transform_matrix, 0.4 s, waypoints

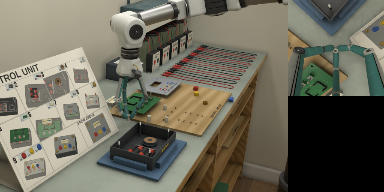R 577 74 49, 0 0 -100, 97 23 0, 7, tips 0 -10 199, 7 5 199, -9 5 199. Base. Camera 45 1179 616, 37 -85 -37, -91 -41 5
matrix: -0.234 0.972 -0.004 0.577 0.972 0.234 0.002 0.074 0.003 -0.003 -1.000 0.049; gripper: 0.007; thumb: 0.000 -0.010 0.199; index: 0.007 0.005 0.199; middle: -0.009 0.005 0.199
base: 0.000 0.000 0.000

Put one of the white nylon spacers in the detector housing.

matrix: -0.235 0.972 -0.007 0.508 0.972 0.235 0.000 0.129 0.002 -0.006 -1.000 0.094; gripper: 0.000; thumb: 0.000 -0.001 0.196; index: -0.005 -0.003 0.194; middle: 0.003 -0.002 0.194
